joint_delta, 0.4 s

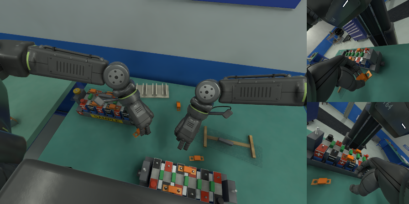R joints 92 32 -114 114 123 -64 -90, 314 -65 980, -2 -3 -100, -91 40 0, 27, tips 13 19 104, 20 59 105, 5 59 105, -9 34 54, -18 33 48. L joints 97 52 -113 128 118 -54 -66, 309 101 1022, 0 0 -100, 60 80 0, 13, tips 13 -26 105, 20 -52 105, 5 -52 106, -9 -36 47, -18 -35 43. Torso joints 809. Base. Head 12 55. Camera 125 16 1468, 56 12 -82, 21 -98 0

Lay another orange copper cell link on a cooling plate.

R473486506344539550531501t500500500i500500500m500500500r500500502l501500501 L490380519492529456417487t500486496i499506498m500508497r500500500l500500500 T496 B500500500 E501500
